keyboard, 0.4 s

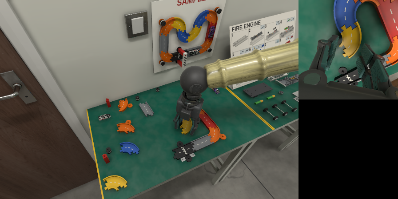R 121 549 377, 0 100 -1, 88 0 -47, 51. Base. Camera 583, -4 72 69, 100 5 0

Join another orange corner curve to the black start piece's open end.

> a45 r26 w19 e26
